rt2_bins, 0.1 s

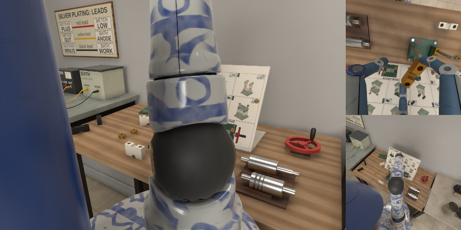R 434 201 197, 1 0 -100, 40 92 0, 78, tips 0 -46 146, 42 23 147, -42 23 147. Base. Camera -167 -131 383, 77 54 -33, 56 -83 -4

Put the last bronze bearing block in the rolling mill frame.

0 128 132 129 127 128 150 141 128 128 128 127 128 128 128 128 128 128 128 128
